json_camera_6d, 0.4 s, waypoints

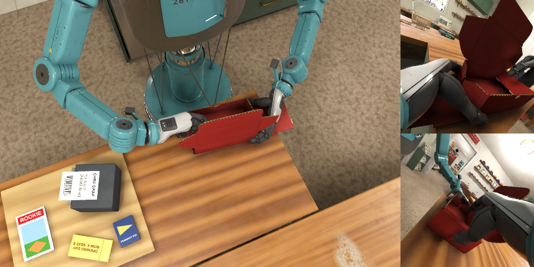R -16 -13 936, 48 19 85, 83 -40 -38, 45, tips 15 6 125, 15 87 126, 6 44 74. L 141 -37 996, -89 38 26, -26 -88 39, 96, tips 15 20 119, 21 -114 118, 4 -111 122. Base. Camera 930, -1 -37 -93
{"right": {"position": [-0.016, -0.013, 0.936], "rotation": [-0.264, -0.897, 0.354, 0.835, -0.396, -0.383], "gripper": 0.045, "thumb": [0.015, 0.006, 0.125], "index": [0.015, 0.087, 0.126], "middle": [0.006, 0.044, 0.074]}, "left": {"position": [0.141, -0.037, 0.996], "rotation": [-0.374, -0.279, -0.884, -0.264, -0.882, 0.390], "gripper": 0.096, "thumb": [0.015, 0.020, 0.119], "index": [0.021, -0.114, 0.118], "middle": [0.004, -0.111, 0.122]}, "base": [0.000, 0.000, 0.000]}

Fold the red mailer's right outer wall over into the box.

{"right": {"position": [-0.029, -0.009, 0.942], "rotation": [-0.248, -0.901, 0.355, 0.894, -0.354, -0.274], "gripper": 0.024, "thumb": [0.015, 0.021, 0.125], "index": [0.015, 0.075, 0.126], "middle": [0.006, 0.043, 0.074]}, "left": {"position": [0.141, -0.037, 0.996], "rotation": [-0.374, -0.279, -0.884, -0.264, -0.882, 0.390], "gripper": 0.096, "thumb": [0.016, 0.007, 0.123], "index": [0.021, -0.106, 0.121], "middle": [0.004, -0.105, 0.123]}, "base": [0.000, 0.000, 0.000]}
